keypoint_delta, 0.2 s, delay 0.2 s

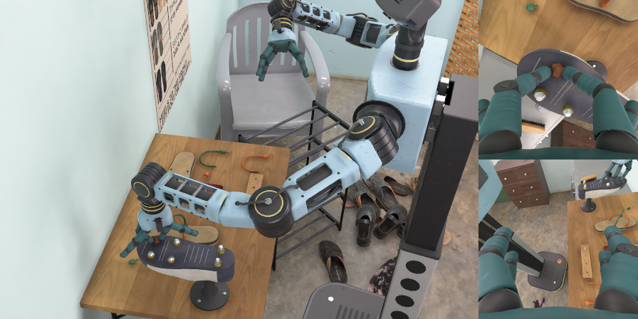R 128 923 1420, -1 51 -86, -97 19 13, 112, tips 19 -66 131, 19 66 131, -19 66 131, -19 -66 131. L -207 1157 980, 0 100 0, 93 0 37, 13, tips 19 13 132, 19 -17 132, -19 -94 113, -19 95 113. Base. Camera 1341, 0 66 75, 100 0 0

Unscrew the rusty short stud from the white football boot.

R499500500500500499500500499 L506501504483499502516499497t500491497i500507499m500500500r500500500 B500500500
